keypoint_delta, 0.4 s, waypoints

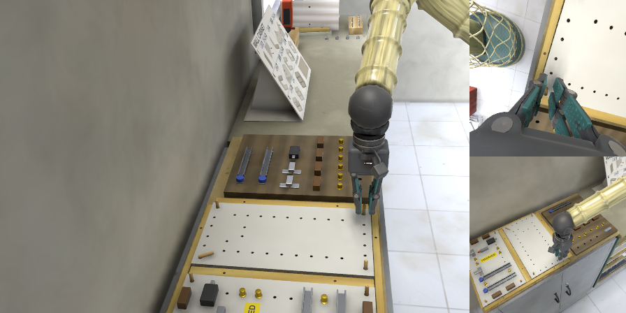R 229 697 914, 0 100 -1, -98 0 18, 15. Base. Camera 777, -4 52 85, 100 9 0

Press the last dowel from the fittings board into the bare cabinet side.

R499500499486500504515500498 B500500500
